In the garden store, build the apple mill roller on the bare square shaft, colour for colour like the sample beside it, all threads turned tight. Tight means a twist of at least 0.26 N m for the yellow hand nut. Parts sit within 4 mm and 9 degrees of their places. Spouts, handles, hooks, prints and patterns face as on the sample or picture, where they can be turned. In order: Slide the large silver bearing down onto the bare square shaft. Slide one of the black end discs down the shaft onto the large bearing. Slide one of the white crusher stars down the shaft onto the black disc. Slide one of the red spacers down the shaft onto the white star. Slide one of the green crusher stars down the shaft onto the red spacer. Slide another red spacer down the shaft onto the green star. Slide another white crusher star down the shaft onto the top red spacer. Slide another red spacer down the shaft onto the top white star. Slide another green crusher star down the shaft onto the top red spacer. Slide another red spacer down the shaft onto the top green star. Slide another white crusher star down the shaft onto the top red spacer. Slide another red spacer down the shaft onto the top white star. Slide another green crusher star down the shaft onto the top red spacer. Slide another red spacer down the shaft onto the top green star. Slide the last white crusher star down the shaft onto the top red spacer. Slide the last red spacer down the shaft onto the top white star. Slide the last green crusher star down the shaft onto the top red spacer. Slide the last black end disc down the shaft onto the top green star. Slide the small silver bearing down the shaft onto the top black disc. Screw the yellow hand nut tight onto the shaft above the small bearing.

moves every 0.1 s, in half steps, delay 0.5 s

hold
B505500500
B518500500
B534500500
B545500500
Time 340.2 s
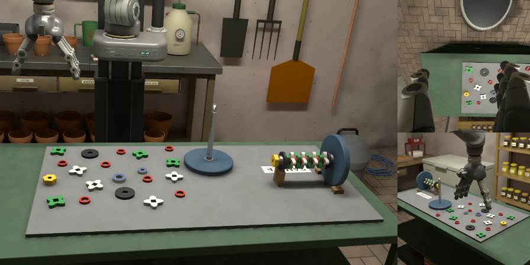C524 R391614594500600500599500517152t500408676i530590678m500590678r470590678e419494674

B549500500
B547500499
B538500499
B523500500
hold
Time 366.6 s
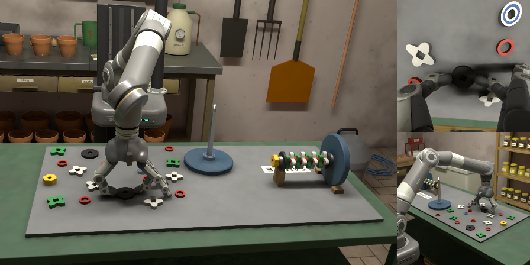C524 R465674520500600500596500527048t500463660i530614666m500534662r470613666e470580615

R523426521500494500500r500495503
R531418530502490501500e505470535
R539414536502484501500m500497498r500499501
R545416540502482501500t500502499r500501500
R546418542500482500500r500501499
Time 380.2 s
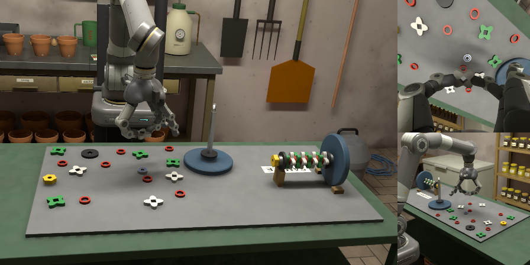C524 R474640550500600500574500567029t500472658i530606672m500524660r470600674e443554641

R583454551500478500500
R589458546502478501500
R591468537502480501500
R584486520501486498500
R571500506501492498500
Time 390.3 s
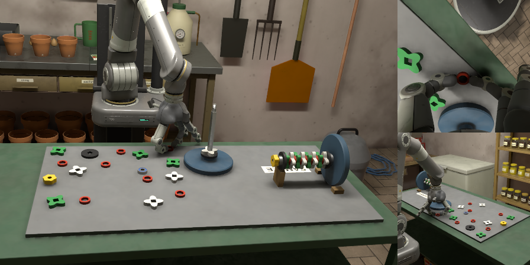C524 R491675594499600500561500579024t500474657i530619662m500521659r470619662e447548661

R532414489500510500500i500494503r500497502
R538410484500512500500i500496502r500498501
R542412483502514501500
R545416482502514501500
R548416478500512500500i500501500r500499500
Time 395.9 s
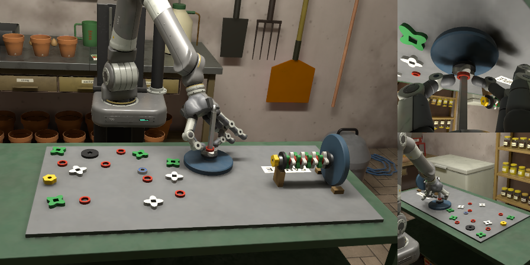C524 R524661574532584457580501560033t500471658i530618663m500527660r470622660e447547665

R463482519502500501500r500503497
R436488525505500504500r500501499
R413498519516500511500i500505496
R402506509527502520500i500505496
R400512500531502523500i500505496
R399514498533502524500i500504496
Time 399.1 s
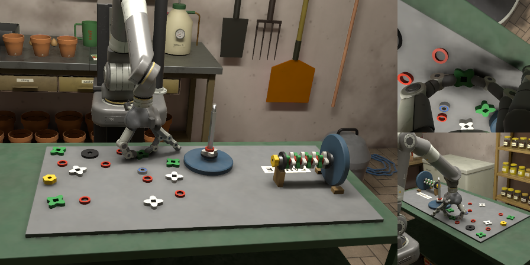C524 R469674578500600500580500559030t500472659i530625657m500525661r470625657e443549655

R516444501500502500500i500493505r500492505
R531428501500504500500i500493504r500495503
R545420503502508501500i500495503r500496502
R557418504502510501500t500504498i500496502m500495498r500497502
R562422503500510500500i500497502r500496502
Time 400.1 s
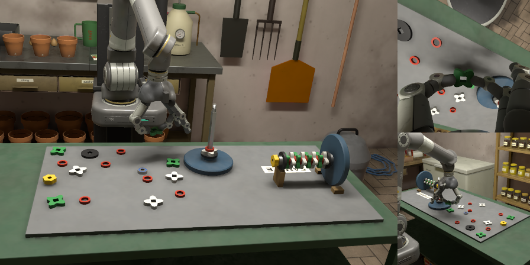C524 R482648579500600500585500553029t500472658i530605671m500524660r470605671e443547664

R574436496500510500500
R580444490501510498500
R582456482501510498500
R573478479500508500500e548522458
R559496477500506500500
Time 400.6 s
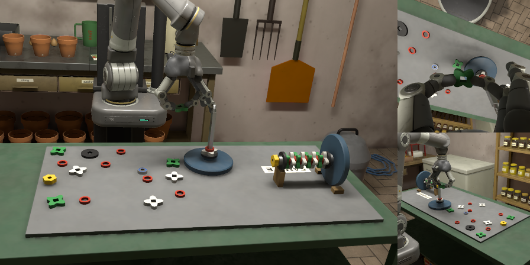C524 R500629580499600500589501545029t500472658i530600674m500524660r470601674e446547662

R537508480
R517510484
R509506492
hold
R500500500
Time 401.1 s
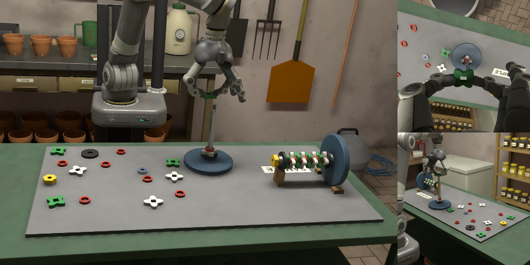C524 R520618576499600500593501536029t500472658i530600674m500524660r470601674e455551652

hold
hold
hold
R498506501
R496510501500498500500t500503499i500502499r500502499
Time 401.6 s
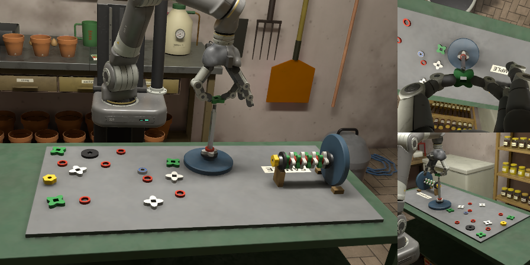C524 R525619573500600500593500536029t500472658i530600674m500524660r470601674e460554647

R498514501i500504498m500496499r500503498
R500518500t500502499i500505497r500504497
R500524500i500505497r500504497
R500528500i500504498r500504498
R500528500i500503498r500504498
R498528501498500499500i500502499
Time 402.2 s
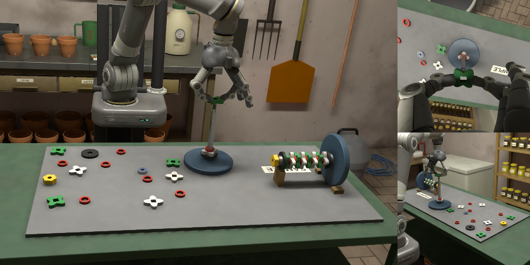C524 R524620573500600500593500536029t500472658i530600674m500524660r470601674e459554648

R498530501485500494500i500502499m500497499r500502499
R499536502472500490500
R498542501464500487500
R498548501465500486500
R498548501465500486500
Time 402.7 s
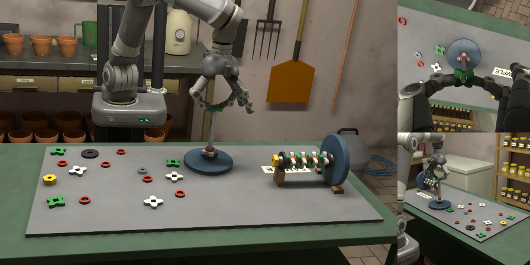C524 R524627573500600500593500537029t500472658i530607670m500524660r470607670e459554648

R498548501465500486500
R498548501465500486500
R498542501467500486500i500501499m500495498r500501499
R499538502479498492500
R499538502
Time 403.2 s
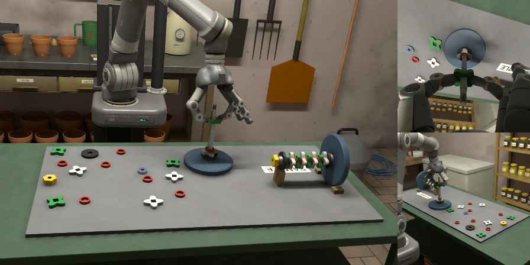C524 R524638573508597476593501536030t500472658i530609669m500525661r470609669e452549660

R500544500498500499500
R500542500
R498528499
R498518499t500502499m500496499
R500510500t500501500m500499500
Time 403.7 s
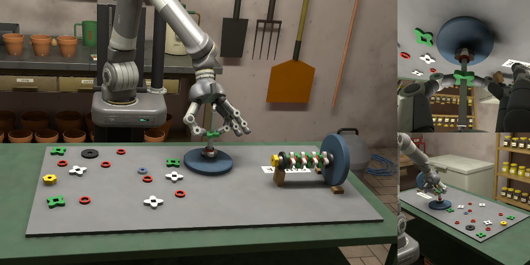C524 R524650573519584450593500537031t500471658i530610668m500526661r470610668e447546669

Rt500499500m500501500
R500502500t500498500m500502500
Rt500496500m500504500
hold
hold
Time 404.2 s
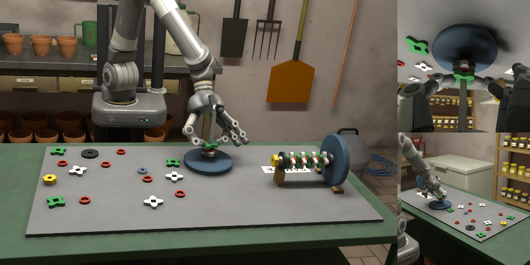C524 R524659573520584449593500537031t500471658i530610668m500526661r470610668e450547665

Rt500499500i500506496r500506496
Ri500510493r500510493
Rt500501500i500511492m500500499r500511492
Rt500501500i500508494r500508494
Ri500505496r500505496
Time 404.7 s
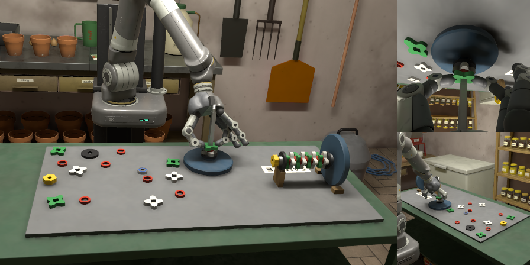C524 R524659573520584449593500537038t500468658i530610668m500529661r470610668e450547665

hold
R500498500i500501499r500501499
R499490504i500501499
R494482513
R486480535r500502498
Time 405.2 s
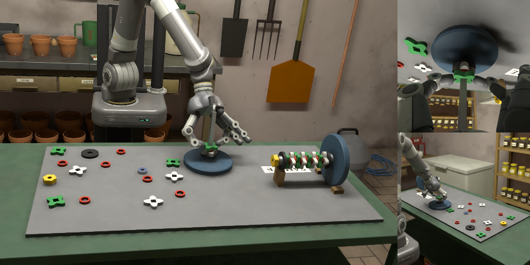C524 R524659573520584449593500537038t500468658i530622659m500530660r470622660e450547665

R478478554r500502498
R478458554502500501500t500503499i500499501m500495499r500501499
R482434541t500502500i500500499m500498500r500502498
R488412526505500504500t500504499i500499501m500494498r500501499
R496398513509498505500t500499500i500501499m500500501r500503497
R501392504512498503500t500500501m500501501r500504496
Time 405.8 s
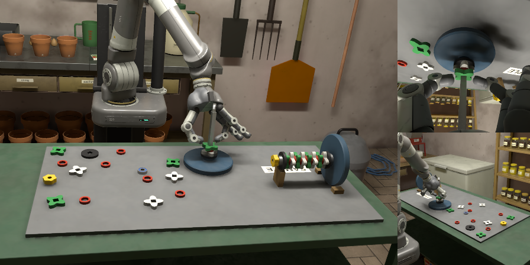C524 R523656577520584449593500537038t500468658i530625657m500530660r470623659e447546669

R501390496512498503500
R498392487513498506500i500502498
R497396476513498506500
R492404456513498506500t500500499
R487414438513498506500
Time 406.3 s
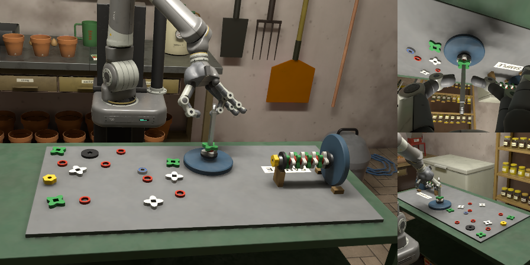C524 R519636587519585452593501537031t500471657i530625657m500525659r470621660e436545683

R482432418513498506500
R478452404511498505500
R474472395511498505500
R473486392511498505500
R474504390511498505500
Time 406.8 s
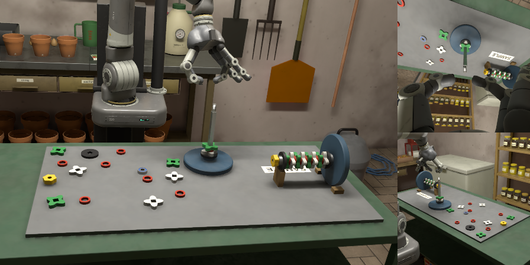C524 R517605581516592463592500540033t500470658i530623659m500527660r470622660e440545677

R475522393511498505500
R476546402511498505500
R479566415508498507500
R483582430508498507500
R487592444509498505500
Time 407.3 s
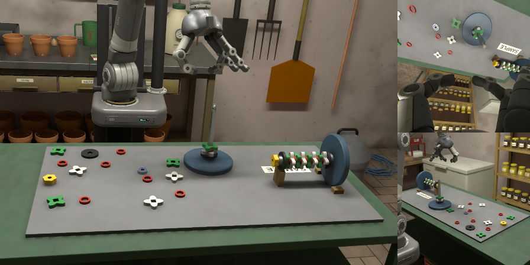C524 R511595558513596473591500542033t500470658i530623659m500527660r470622660e451549658

R489598457509498505500e520536454
R492600469511498505500
R496604478511496505500
R495606482509498505500
R495606488509498505500
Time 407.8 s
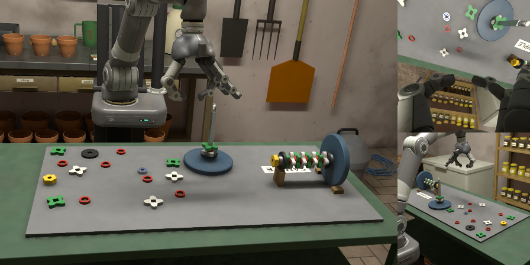C524 R505612532507599485590500544033t500470658i530623659m500527660r470622660e460564629

R500602494509498505500
R501594496505498504500
R501578498501498502500
R498552499
R500530500
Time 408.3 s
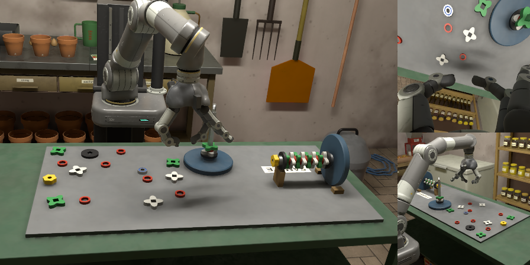C524 R503641525502600496589500546033t500470658i530623659m500527660r470622660e464574618

R499512502
hold
R500500500
hold
hold
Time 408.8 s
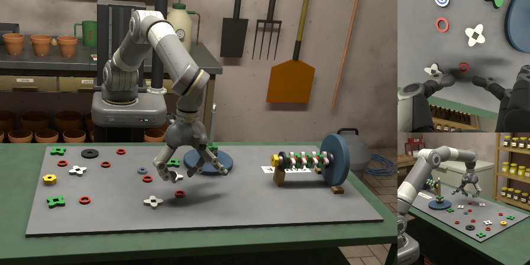C524 R503662524499600500588500548033t500470658i530623659m500527660r470622660e466578614

R500508500
R500520500
R502538501
R502548501
R500542500
R500528500t500504500i500502498m500496500r500503497
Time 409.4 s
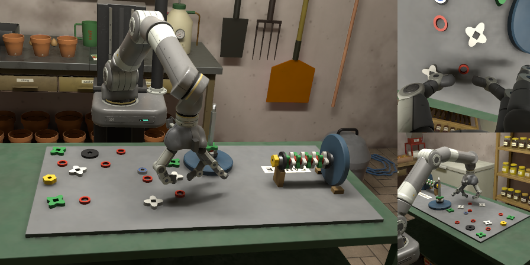C524 R503664524500600500588500548033t500470658i530623659m500527660r470622660e466578614

R500512500t500505500m500495500
R498504499m500495500
Rt500503500m500495500
Rt500503500m500495500
Rt500499500i500502498m500498499r500503497
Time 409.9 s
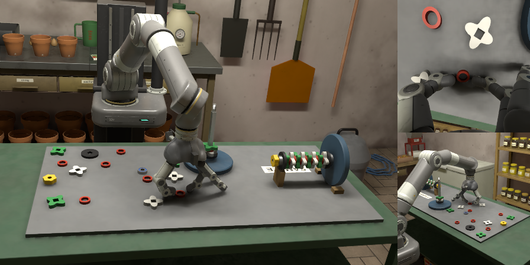C524 R504674524500600500588500548033t500470658i530623659m500527660r470622660e467580613

Rt500501498i500499500m500496497r500501499
R500500500i500497502r500498501
R500492500t500504499i500496503m500495498r500497503
R499480502i500497503m500496499r500496503
R500460506i500498502r500497502
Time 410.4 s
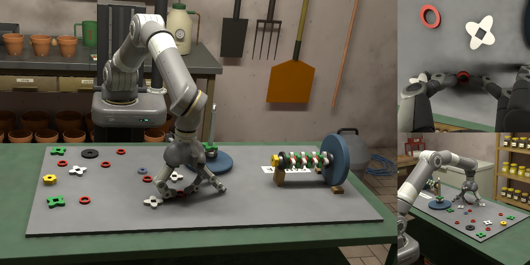C524 R503675524500600500588500548023t500475658i530622660m500521661r470621661e467581613

R505442512500500500500i500499501r500497502
R510424522r500494504
R514414531
R517408540r500495503
R518410545r500497502
